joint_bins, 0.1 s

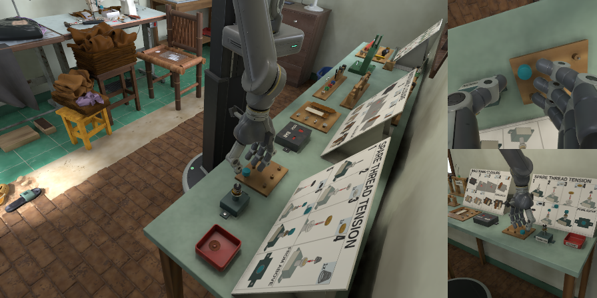R joints 67 48 31 112 -54 38 -105, 431 -327 73, 0 0 -100, 1 100 0, 41, tips 0 -36 176, 30 28 178, 0 28 178, -30 28 178. Torso joints 866. Camera 825 -748 603, -59 48 -65, 58 81 8

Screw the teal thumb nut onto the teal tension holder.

128 129 127 129 127 126 129 60 128 129 128 128 128 128 128 128 128 128 128 128 128
